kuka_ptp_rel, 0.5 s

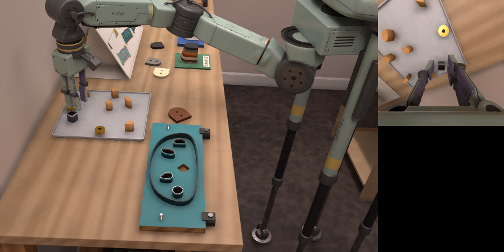R joints 31 106 -84 62 -78 103 -108, 849 15 89, -1 1 -100, 62 78 0, 30. Torso joints 586. Base. Camera 740 936 687, -17 -78 -60, -98 17 6

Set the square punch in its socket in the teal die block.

PTP_REL {A1 -1.51, A2 -2.22, A3 -1.97, A4 -5.05, A5 -2.08, A6 -1.84, A7 -3.41}
